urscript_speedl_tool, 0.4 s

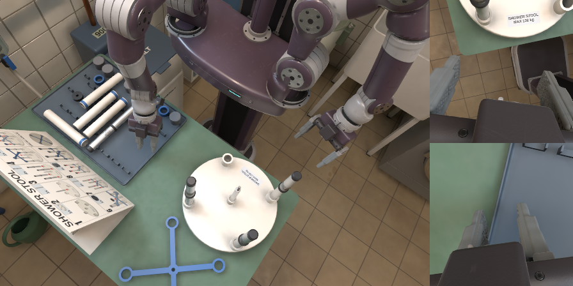R -134 900 395, -1 93 -36, -97 7 22, 37. L 356 729 332, -34 92 -21, -52 0 85, 94. Base. Camera 968, 9 90 42, 99 -10 0

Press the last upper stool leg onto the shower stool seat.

speedl(in_tool([-0.071, 0.154, -0.027, -0.17, -0.61, 0.25]), a=5) # right
rq_move(155) # right
speedl(in_tool([0.000, 0.000, 0.000, 0.00, 0.00, 0.00]), a=5) # left
rq_move(0) # left
set_base([0.000, 0.000, 0.000])
